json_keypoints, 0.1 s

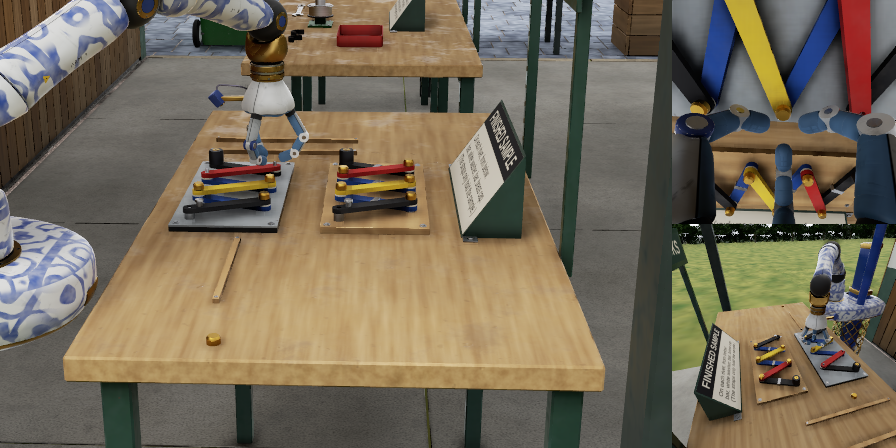R 441 483 928, 0 0 -100, 45 90 0, 32, tips 0 -24 133, 21 12 132, -21 12 133. Base. Camera 637 -1426 1491, -4 94 -34, 100 4 0
{"arm": {"points": [440.0, 482.9, 1048.5, 429.1, 460.1, 928.4, 452.1, 506.2, 928.6], "thumb": [0.0, -23.6, 133.0], "index": [20.6, 12.1, 132.2], "middle": [-20.8, 11.6, 132.7]}, "base": [0.0, 0.0, 0.000]}

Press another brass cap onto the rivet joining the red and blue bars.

{"arm": {"points": [440.1, 483.1, 1049.0, 428.9, 459.8, 929.0, 452.0, 506.3, 929.0], "thumb": [0.0, -23.5, 133.0], "index": [20.6, 12.2, 132.1], "middle": [-20.8, 11.5, 132.8]}, "base": [0.1, 0.1, 0.000]}
